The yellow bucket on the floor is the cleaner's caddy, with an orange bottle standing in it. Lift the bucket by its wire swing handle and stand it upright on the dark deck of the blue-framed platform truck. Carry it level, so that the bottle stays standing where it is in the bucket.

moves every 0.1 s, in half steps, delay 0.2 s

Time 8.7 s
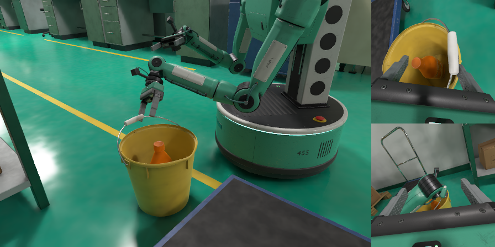C527 R473550535460506409412524541110e568592620 L458604468478570432443547567090e554589479

L530470459513494533477
L523476446513494533500
L516482436510494533494
L510486434510494530500e542510463
L510486436510496527500e537508463
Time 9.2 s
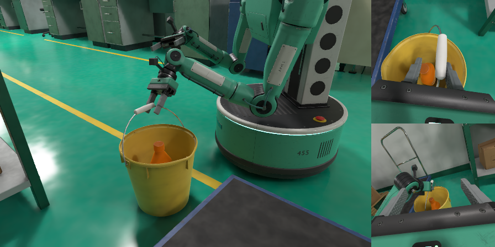C527 R473550535460506409412524541110e568592620 L465595458460569440429518568040e569594479

L508490452506498520500e530506473
L507496470503498511500e518504484
L504496484
L501498496500500503500
hold
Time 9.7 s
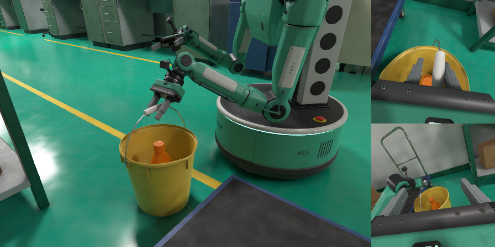C527 R473550535459506409412524541110e568592620 L467593445450564443425500566040e578596472

L501498501500500500460
hold
hold
hold
hold
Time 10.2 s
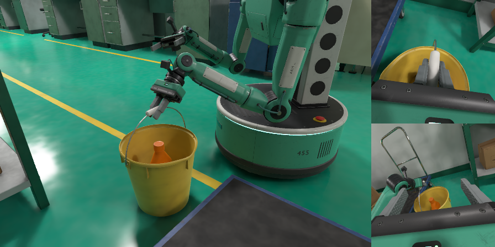C527 R473550535460506409412524541110e568592620 L467592445449564443425500566020e579596471

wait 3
L501500501
hold
hold
L501492501
L501480501
L501460501
L501434499
L506404497e458492497
L510390493e448490493
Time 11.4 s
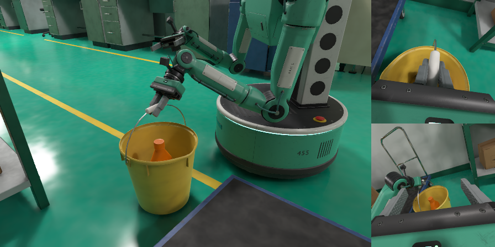C527 R473550534460506409412524541110e568592620 L467588445450565443425501566019e577596472

L511386483e441486500
L516388473500498503500e436482524
L518392459500496503500e432478542
L521400448499496501500e429476531
L521410431499492501500e426474514
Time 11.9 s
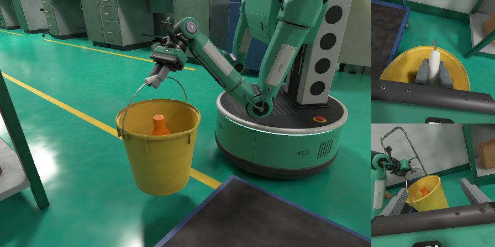C527 R473550534459506409412524541110e568592620 L470561440450565443425500566019e563593474

L520420418499490501500e428470501
L517432409499486501500e429466500
L514442404499482501500e432466489
L514452401499480501500e435466486
L517456395500480503500e438462483
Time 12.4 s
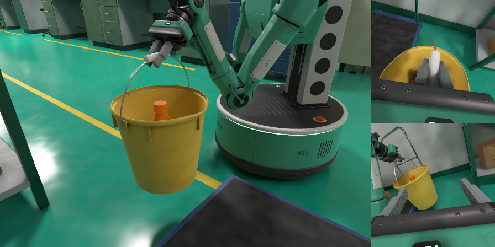C527 R473550534460506409412524541110e568592620 L474542418455565438419500559019e543584477

L523464395500478503500e449466469
L530468397500474500500e449466475
L542474401500474500500e459472470
L555476408499474501500
L573482415499474501500
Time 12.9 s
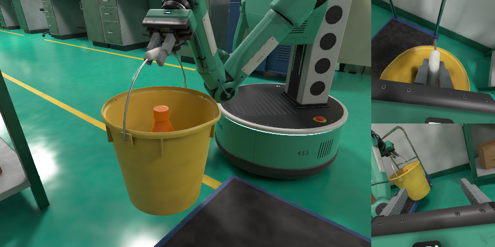C527 R473550534459506409412524541110e568592620 L480534388469565430409500541019e528575471

L585488426500474500500
L593492438500476500500e514508452
L598496445500476500500
L600500448500480500500
L598504450497482500500
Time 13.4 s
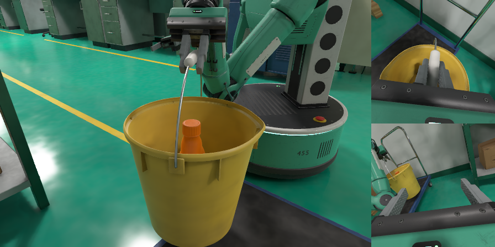C527 R473550534460506409412524541110e568592620 L501533367486565425402500518019e526573458

L590512449497486500500e533520465
L578518448500490500500e535520465
L559522455500494500500e528514475
L541524465500496500500
L524526476
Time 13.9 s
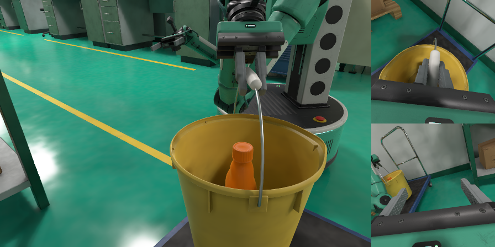C527 R473550534460506409412524541110e568592620 L525539351496564424400500505019e534577448

L513522487
L506516497
L504512501
L503508503
L500504503
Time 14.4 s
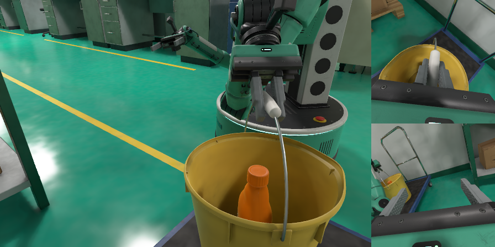C527 R473550534460506409412524541110e568592620 L530548345497564423400500504019e540581448

L501504504
L501506504
L500506503
L500506503
hold
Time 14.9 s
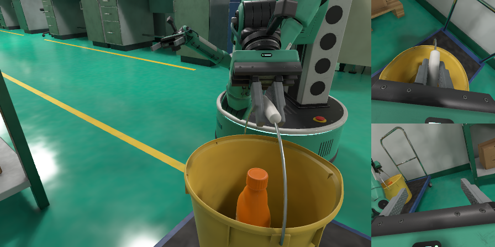C527 R473550534460506409412524541110e568592620 L530550345497564423400500504020e541582450

hold
L499510499500500503525
hold
hold
L501500501
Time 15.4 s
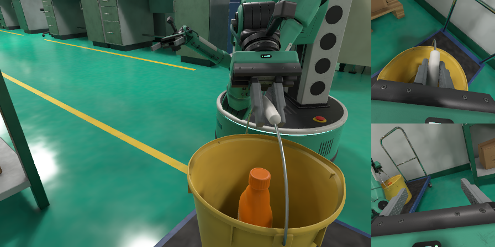C527 R473550535459506409412524541110e568592620 L530550345497564423400500504021e541582450

L501496504500500500539
L501490510
L501480518500500500527
L501460533e487490496
L503440542501500501509e477484489
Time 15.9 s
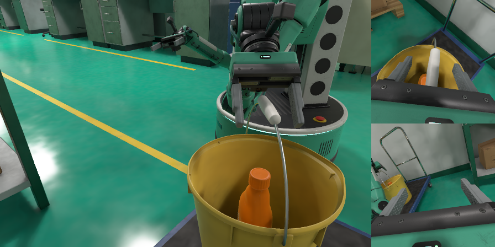C527 R473550534460506409412524541110e568592620 L530550347497564423400500504092e541582451

L503426542e449464494
L503418540500500500506e412440511
L501418535e400424521
L501426530e419428510
L501444518e449448500
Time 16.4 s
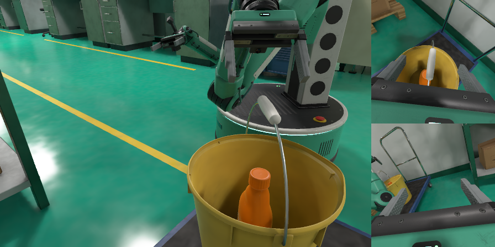C527 R473550534459506409412524541110e568592620 L530532357496564423400499504108e529574451

L501464510e469466500
L501482504e484482501
Le496494501
hold
hold
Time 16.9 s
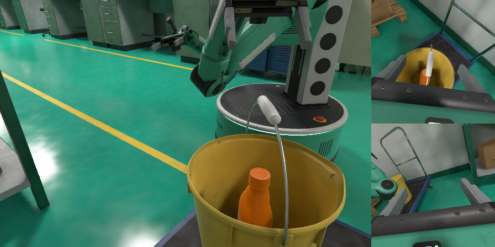C527 R473550534459506409412524541110e568593620 L530521361496564423400500504108e516562453

hold
L501498501
hold
hold
hold
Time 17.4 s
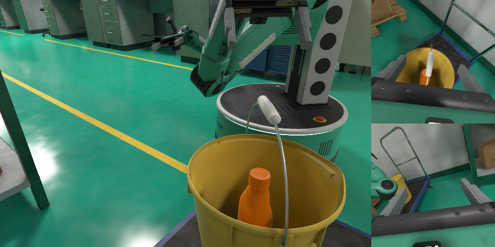C527 R473550534459506409412524541110e568593620 L530521361497564423400500504108e516562453

hold
hold
hold
hold
hold
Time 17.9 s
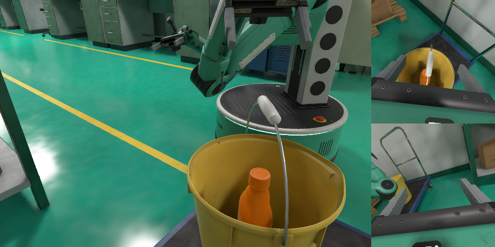C527 R473550534459506409412524541110e568593620 L530521361497564423400500504108e516562453

done
